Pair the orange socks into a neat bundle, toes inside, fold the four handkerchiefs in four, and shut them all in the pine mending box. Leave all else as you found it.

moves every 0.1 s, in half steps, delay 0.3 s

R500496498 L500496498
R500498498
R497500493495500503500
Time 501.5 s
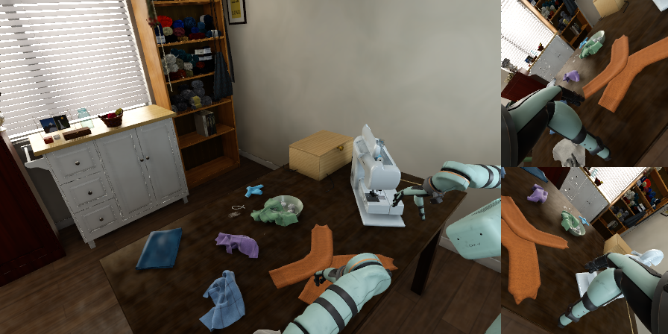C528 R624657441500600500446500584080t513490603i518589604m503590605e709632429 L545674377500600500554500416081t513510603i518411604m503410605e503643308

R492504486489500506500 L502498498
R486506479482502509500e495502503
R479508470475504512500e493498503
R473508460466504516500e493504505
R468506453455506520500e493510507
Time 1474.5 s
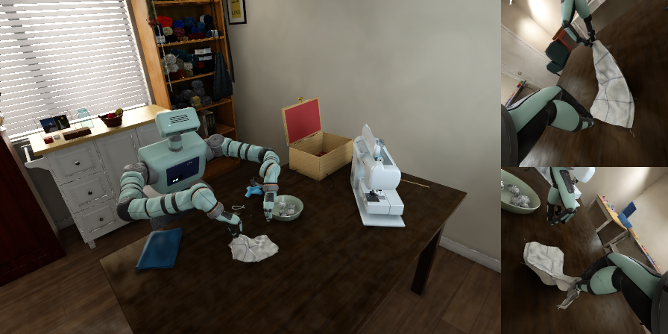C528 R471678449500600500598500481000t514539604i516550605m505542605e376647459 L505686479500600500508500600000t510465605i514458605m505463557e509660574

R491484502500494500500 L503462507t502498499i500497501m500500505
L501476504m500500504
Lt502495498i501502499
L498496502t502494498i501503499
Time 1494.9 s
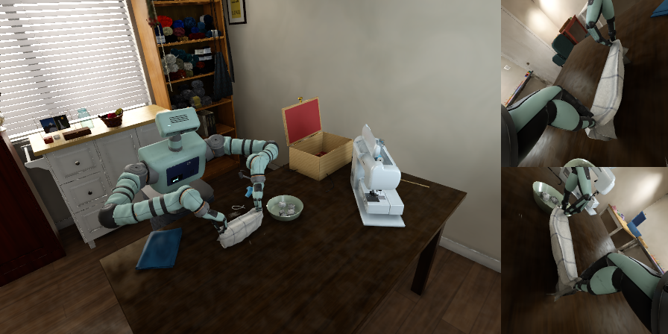C528 R454689467500600499600500492000t514539604i516550605m505542605e359651455 L493689500500600499495501600000t513466605i517456606m504458605e515659593

hold
L498496502
hold
hold
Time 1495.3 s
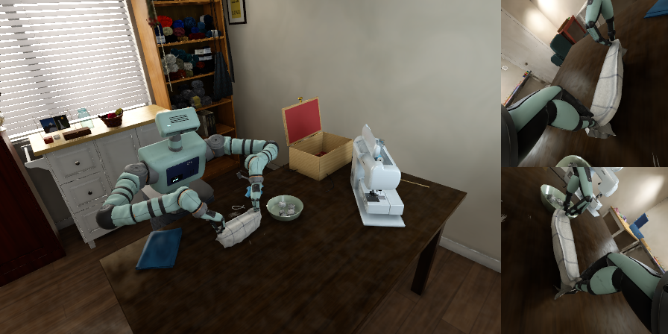C528 R452691469500600500600500494000t514539604i516550605m505542605e357652455 L492691502500600500496500600000t513466605i517456606m504458605e515659595

hold
hold
R490502508 L493502507
R483508513500498500500 L483508513
R479510516 L479510516
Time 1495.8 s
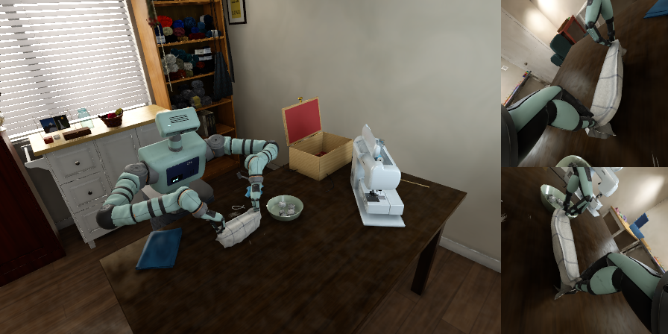C528 R452691469500600500600500494000t514539604i516550605m505542605e357652455 L492690503500600500496500600000t513466605i517456606m504458605e515659595

R476510518500498500500 L476512518
R474512519500496500500 L474512519
R472512519 L473512521
R474510519500496500500 L475510522
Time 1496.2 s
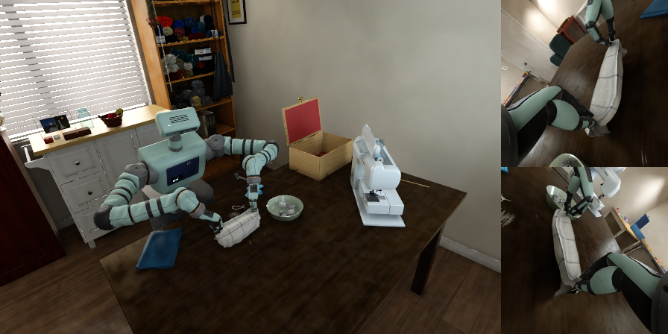C528 R449693472500600500600500495000t514539604i516550605m505542605e354653455 L488693505500600500496500600000t513466605i517456606m504458605e515660596

R476508520 L475508522
R478506518500496500500 L478506518
R480504517 L481504515
R488500510 L488500510
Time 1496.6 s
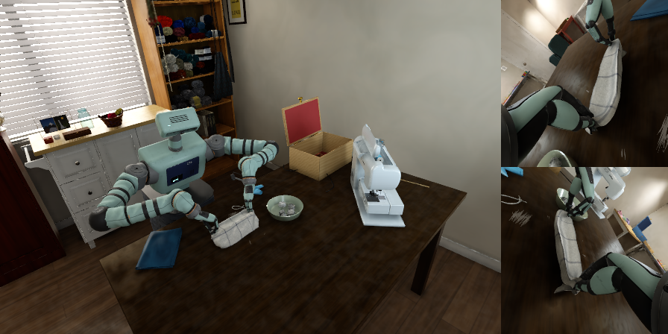C528 R443696476500600500600500497000t514539604i516550605m505542605e349654455 L483696510500600500496500600000t513466605i517456606m504458605e515661599

R495498503
hold
hold
hold
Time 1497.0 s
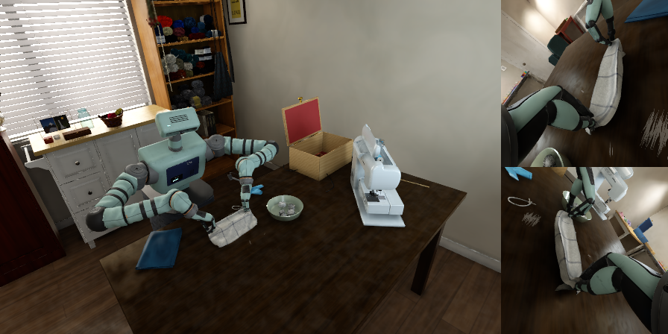C528 R440697478500600500600500499000t514539604i516550605m505542605e346654455 L480697512500600500496500600000t513466605i517456606m504458605e516661600

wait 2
R491500506 L491500506500502500500
R484504511 L484504511500504500500
R479506512 L481504513500506500500
R477506514 L477504514500506500500
R475506515 L475504515500506500500
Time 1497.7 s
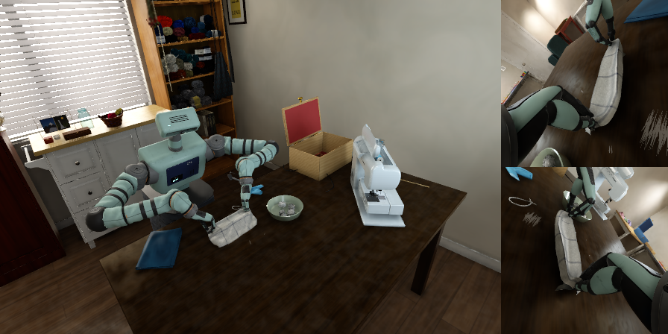C528 R439698479500600500600500499000t514539604i516550605m505542605e346654455 L479697513500600500497500600000t513466605i517456606m504458605e516661600

R475504515500498502500 L474504517500506500500
R472502517 L472502517500506500500
R472500517500496500500 L473500515500506500500
R473500515 L473500515500506500500
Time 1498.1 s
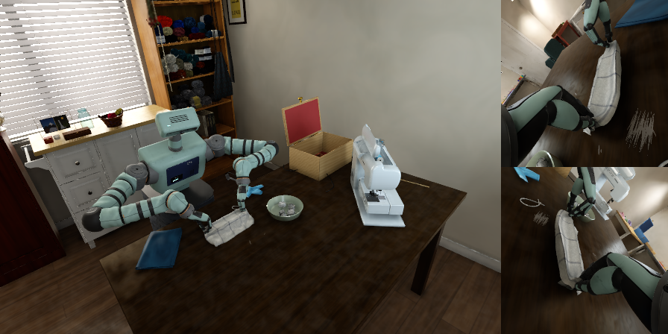C528 R435700482500600500600500499000t514539604i516550605m505542605e342654455 L474699515500600500501500600000t513466605i517456606m504458605e516662601

R475500513 L473500513
R477498512502498500500 L477498512500504500500
R480498510 L482498511500504500500
R487498506500498502500 L486498508
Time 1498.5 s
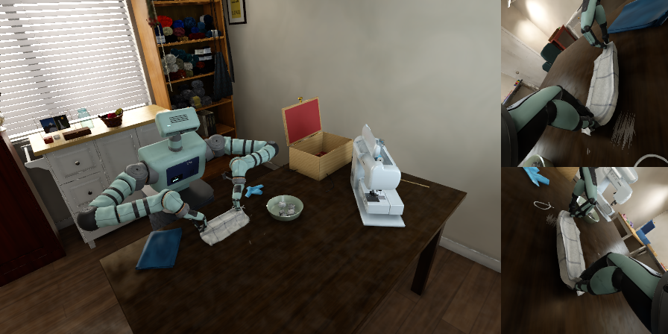C528 R429701485500600499600500501000t514539604i516550605m505542605e337654456 L469700519500600500506500600000t513466605i517456606m504458605e515663601

R495498503
hold
hold
hold
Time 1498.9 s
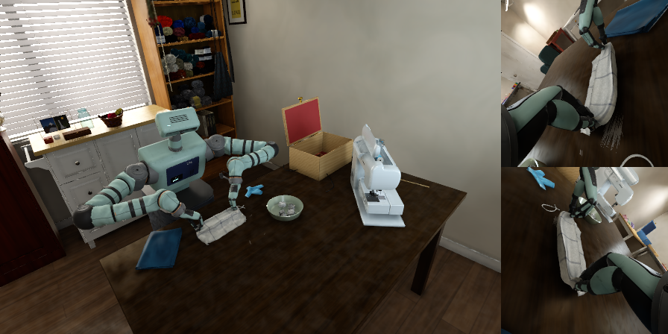C528 R425701487500600500600500502000t514539604i516550605m505542605e334653457 L465700521500600500508500600000t513466605i517457606m504458605e515663600

L500496502
R493496503 L495498503500502500500
R485498505500498498500 L487500504
R478500506500496498500 L479502504500502500500
R476502506500494500500 L475506505500504500500
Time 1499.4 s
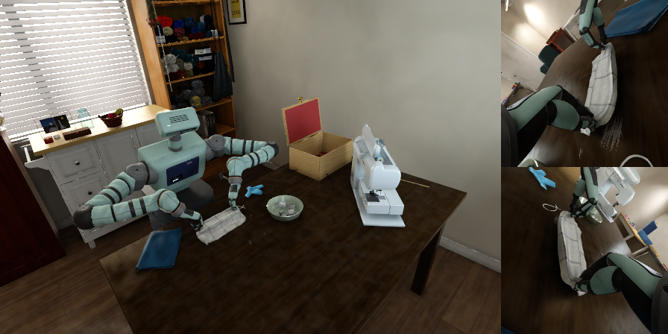C528 R425701487499600500600501503000t514539604i516550605m505542605e334652457 L465700521500600500508500600000t513466605i517457606m504458605e515663600

R476504508500494502500 L474508507500504500500
R476506508500494500500 L476510508500504500500
R476508506500494500500 L478514506500504500500
R478512508500494500500 L478516506
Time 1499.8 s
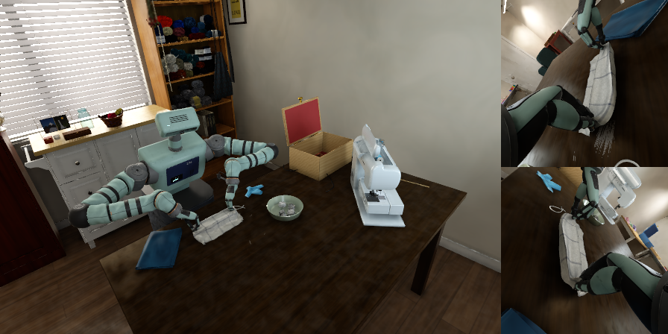C528 R420702488500600500600500506000t514539604i516550605m505542605e329651458 L460702522500600500510500599000t513466605i517457606m504458605e515665598

R482516507500494500500 L482516507500502500500
R487516506500494500500 L487516506
R491510504 L491512504
R493504503500498502500
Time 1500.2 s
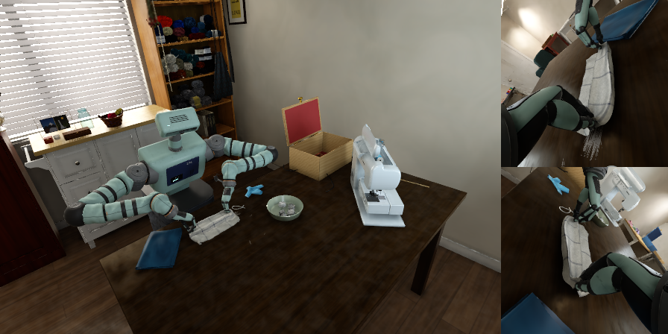C528 R415705489500600500599500510000t514539604i516550605m505542605e324651460 L456706523500600500513500599000t513466605i517457606m504458605e514668596

R498498502 L498498502
R500496502500500500500
hold
hold
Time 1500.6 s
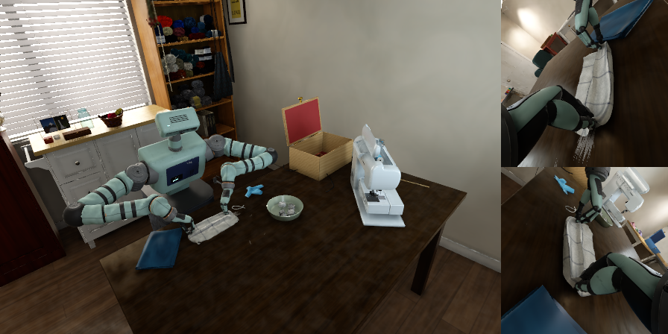C528 R414707490500600500599500513000t514539604i516550605m505542605e323651460 L454708523500600500513500599000t513466605i517457606m504458605e513671595

hold
hold
R502498500 L500498502
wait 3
L500498502t501485494i500510496m500503498
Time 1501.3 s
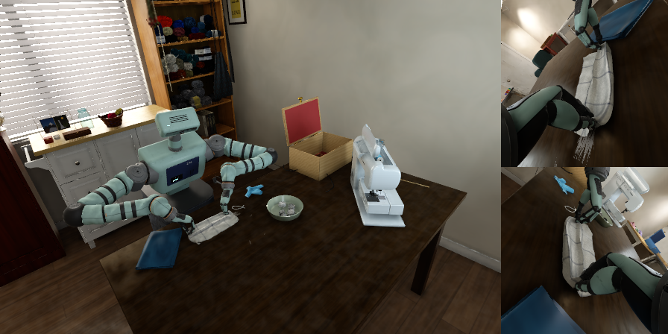C528 R414707489500600500599500513000t514539604i516550605m505542605e323651460 L454708523500600500513500599000t513466605i517457606m504458605e513671595

Lt501496498i501501499m500496500
L500498502t500508499i501489500m500488500
Lt500513499i500487499m500485500
Lt500515500i499486499
Lt500508500i499493500
Li500497500
hold
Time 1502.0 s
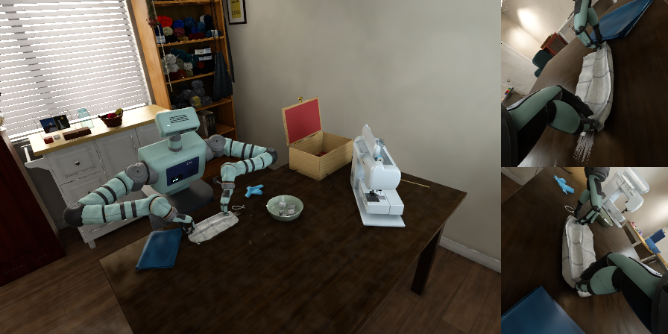C528 R414707489500600500599500513000t514539604i516550605m505542605e323652460 L454708523500600500513500599010t513471604i518449606m504448605e513671595

L500498502
L500500502
hold
L498500502
hold
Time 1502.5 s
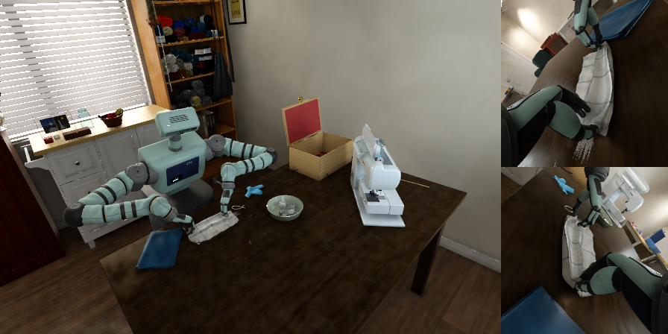C528 R414707489500600500599500513000t514539604i516550605m505542605e323652460 L454708523500600500513500599025t513479604i518442605m504442605e513671595

L500498502
L500498502
hold
hold
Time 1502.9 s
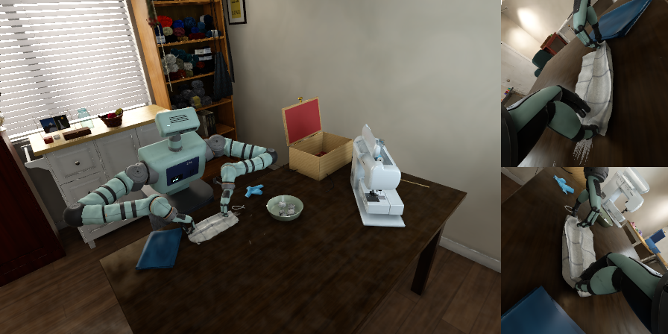C528 R414707489500600500599500513000t514539604i516550605m505542605e323652460 L454709523500600500513500599025t513479604i518442605m504442605e513671595

L500480502500502500500
L500462500500504500500
L503456496500506500500
L506454491500510500500
L512456478500514500500
L521458467498516500500
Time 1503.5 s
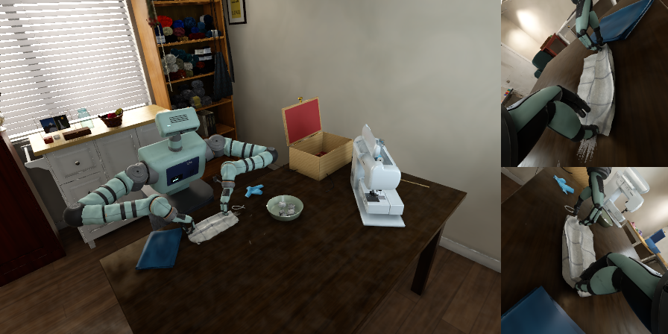C528 R414707489500600500599500513000t514539604i516550605m505542605e323651460 L454705523500600500515500599025t513479604i518442605m504442605e514668595

L519464465498518500500
L516472469500520500500
L512478470500518500500
L510484471498516500500
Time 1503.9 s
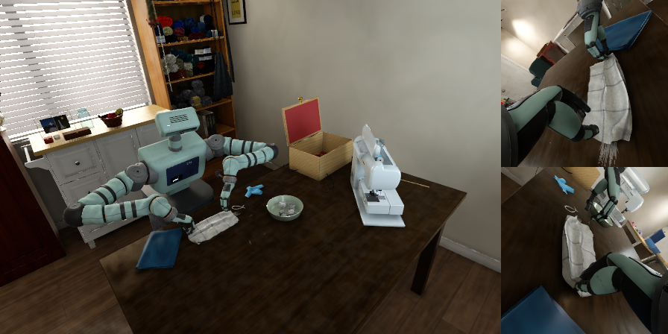C528 R414707489500600500599500513000t514539604i516550605m505542605e323652460 L457696518500600500524500597025t513479604i518442605m504442605e515662593

L507490475498514500500
L504492478500512500500
L500494488500508500500
hold
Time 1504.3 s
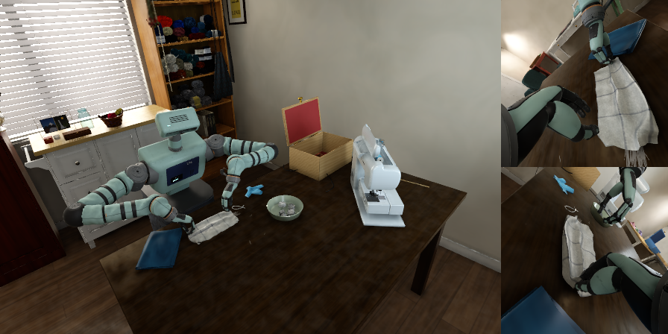C528 R414707489500600500599500513000t514539604i516550605m505542605e323652460 L460692511500600500538500593025t513479604i518442605m504442605e514661590

hold
hold
R500498502t501520490i500488495m499494497
R497500504t500505497i501495498m499502499
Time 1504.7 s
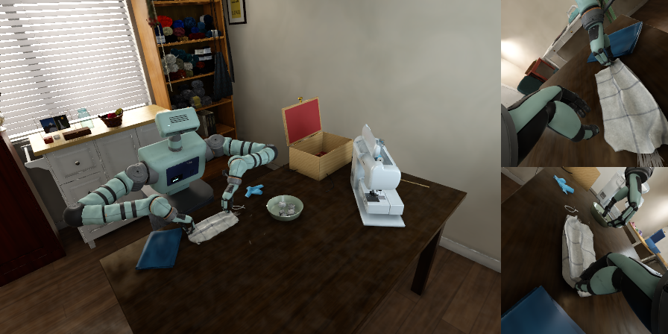C528 R414707489500600500599500513000t514539604i516550605m505542605e323651460 L461691507500600500544500590025t513479604i518442605m504442605e513661587

R497500504t499488500i501504500m499512501
R497500504t498482500i501507500m500515501
R497502504t498480500i501508501m499515501
R499502504t499489500i501505501m499507500
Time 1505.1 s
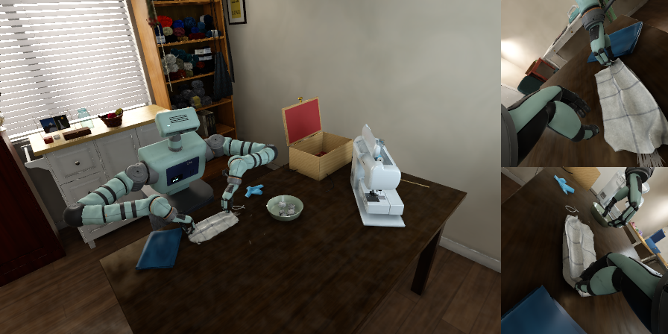C528 R414708490500600500599500513000t515538604i517551605m504543604e323652460 L461691508500600500544500590025t513479604i518442605m504442605e513662587

R499500504t500496500
R497500504
Ri500499500
hold
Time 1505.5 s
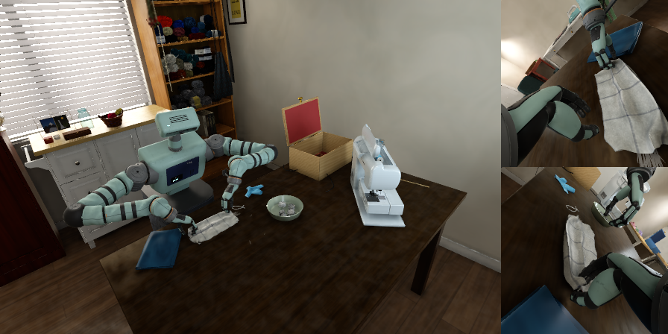C528 R414708490500600500599500513025t513520604i518558605m503558605e323652460 L461691508500600500544500590025t513479604i518442605m504442605e513662587

hold
hold
R498484502500498500500 L507480503496502501500
R495470503 L517462505490504500500
R495464503500496500500 L521456508487504502500
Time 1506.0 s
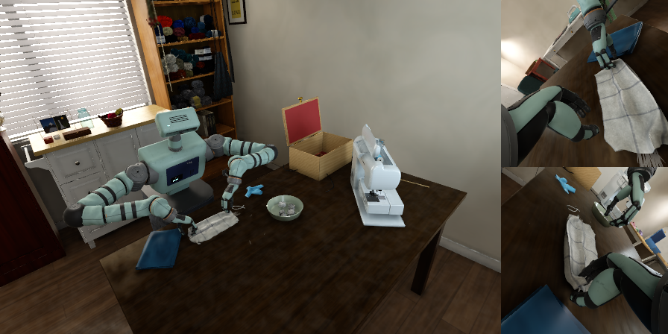C528 R413709490500600500599500513025t513520604i518557605m503558605e323652460 L461691508500600500544500590025t513479604i518442605m504442605e513661587

R499462504500494500500 L523454508485504501500
R504464503500488500500 L525456509486504499500
R507466503500482500500 L525460509488502500500
R513468505500480500500e518490493 L526464511490502500500
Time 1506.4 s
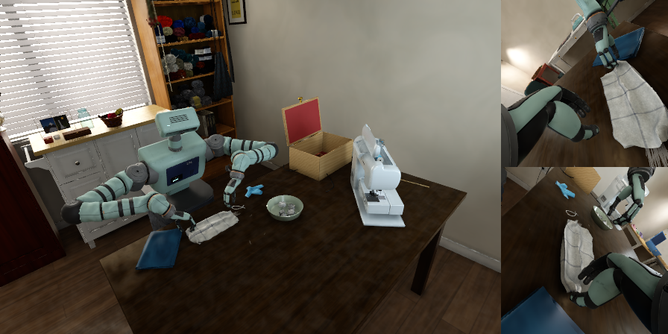C528 R413703490500600500599500515025t513520604i518557605m503558605e322649461 L465684508499600492546507589025t513479604i518442605m504442605e514660591

R517472505500478500500 L526464513488502498500
R521476508500478500500 L525462517488502498500
R521480508500480500500 L527464517488502498500
R521482508500482500500 L527464517488502498500
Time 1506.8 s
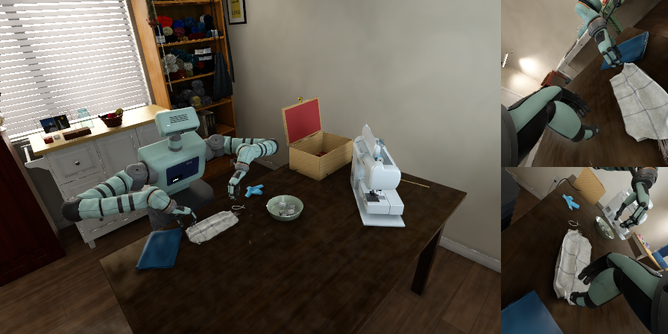C528 R415696491500600500596500529025t513520604i518557605m503558605e323645461 L470675510499599483548516587025t513479604i518442605m504442605e516657598

R521486508500482500500 L525466517491502496500
R520488510500484498500 L521468516491500496500
R518490510500486498500 L517472516492500498500
R511494506 L510484510496502499500
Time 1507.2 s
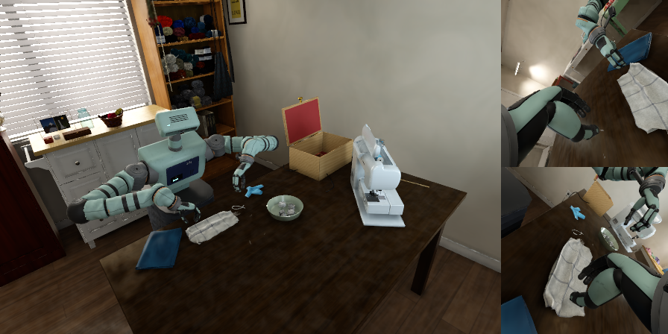C528 R420692492499600500590501543025t513520604i518557605m503558605e330646458 L477668513500597474549522584025t513479604i518442605m504442605e516655605

R504498503500498500500 L503494505
hold
hold
R498496502
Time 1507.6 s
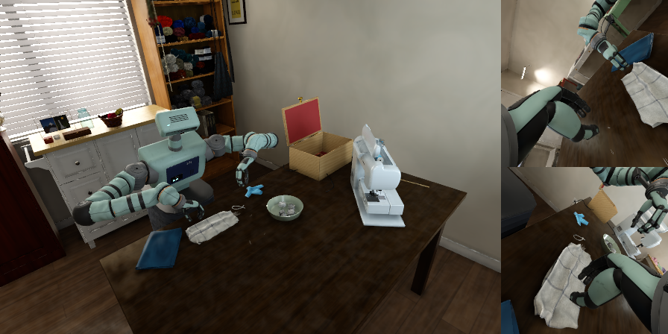C528 R423691494500600500586500550025t513520604i518557605m503558605e335648457 L480664515501595470550526583025t513479604i518442605m504442605e516653610

hold
R505498505498498500500t500494500i500506500m500506500
R514500511498496500500t500492500i500509500m500508500
R521500516500494500500
R527502517500494500500m500504500
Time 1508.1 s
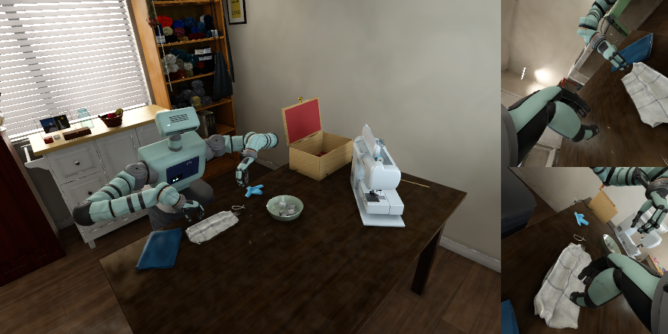C528 R424691494500600500586500551025t513520604i518558605m503558605e335648457 L480664515501595470550525583025t513479604i518442605m504442605e516653611

R527506517500494500500t500498500
R527510519500492500500
R527512517500490498500
R523514517500490498500
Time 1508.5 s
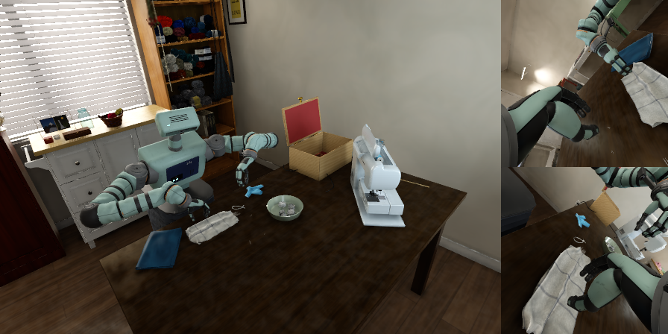C528 R429692497500600500584501555040t513513604i518566606m503566605e342650455 L480664515501595470550525583025t513479604i518442605m504442605e516653611

R522518514500492500500
R522522514498494500500
R520528514498494500500
R514530511500494498500
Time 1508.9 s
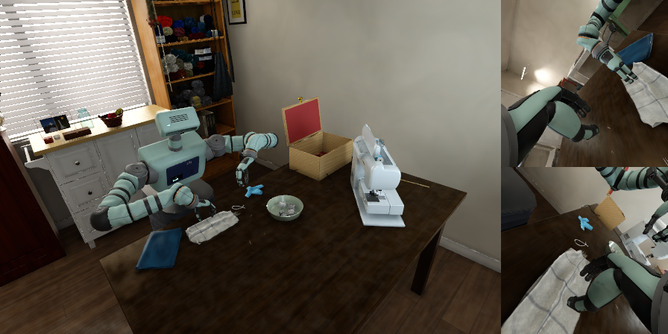C528 R435696500500600500580500561041t513512604i518566606m503567605e350654455 L480664515501595470550525583025t513479604i518442605m504442605e516653611

R509530506500496498500
R504528503
R500526502500498500500
R498524502
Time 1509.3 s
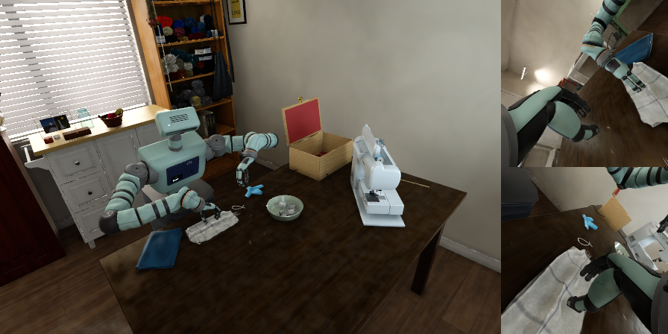C528 R439703502500600500577500564041t513512604i518566606m503567605e356659455 L480664515501595470550525583025t513479604i518442605m504442605e516653611

R498518502
hold
R498498502
hold
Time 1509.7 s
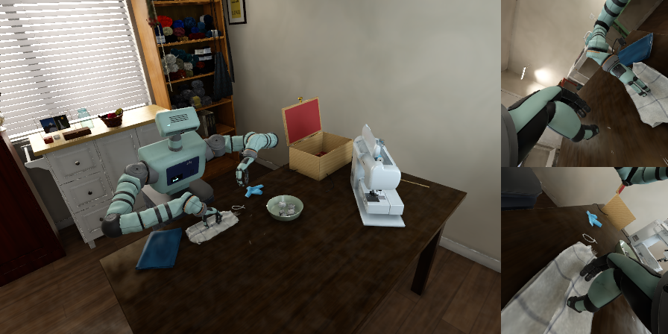C528 R440709503500600500576500565041t513512604i518566606m503567605e357664456 L480664515501595470550525583025t513479604i518442605m504442605e516653611

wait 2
R498500502
R498502502
hold
R500500500
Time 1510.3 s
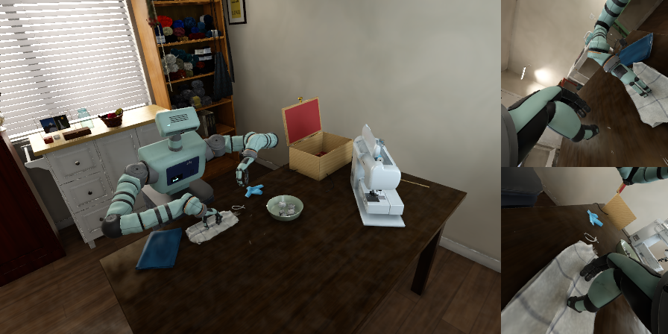C528 R440710503500600500576500565041t513512604i518566606m503567605e357664456 L480664515501595470550525583025t513479604i518442605m504442605e516653611

R500502500
R498502502
hold
hold
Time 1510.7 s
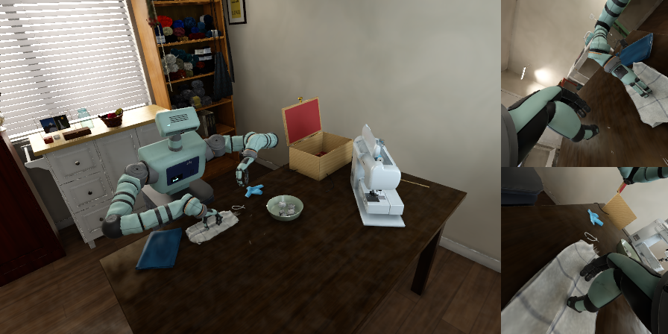C528 R440711503500600500576500565041t513512604i518566606m503567605e357665456 L480664515501595470550525583025t513479604i518442605m504442605e516653611

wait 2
R498502502
Ri499501500
Rm501500500
hold
R498502500
Ri500501500
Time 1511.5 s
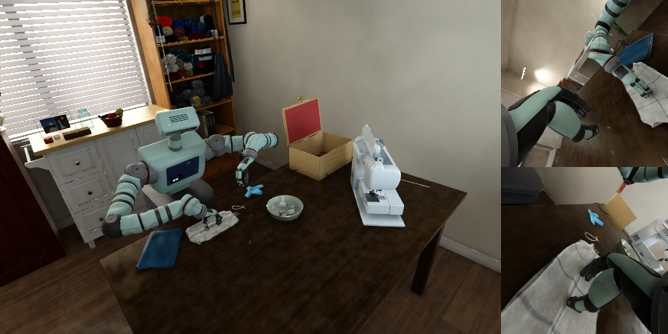C528 R440711503500600500576500565041t513512604i517566605m504566605e357665456 L480664515501595470550525583025t513479604i518442605m504442605e516653611

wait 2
Rt500505500i500495500m500496500
hold
R498504502m500496500
Rt500504500i500495500m500496500
R498502500t500504500i500495500m500496500
Ri500495500m500496500
Rt500504500i500495500m500496500
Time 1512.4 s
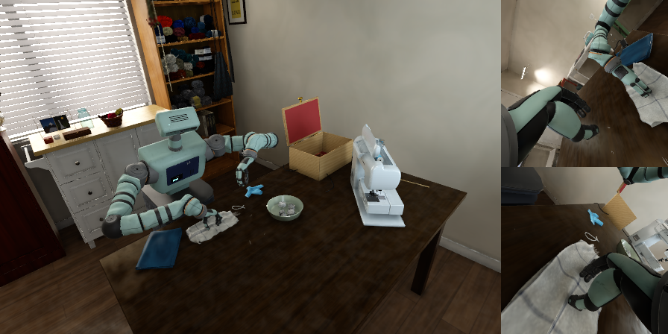C528 R440711503500600500576500565035t512515604i517564605m504563605e357665456 L480664515501595470550525583025t513479604i518442605m504442605e516653611

Rt500504500i500495500m500496500
Rt500504500i500495500m500496500
Rt500505500i500494500m499496500
Rt500505500i500494500m499496500
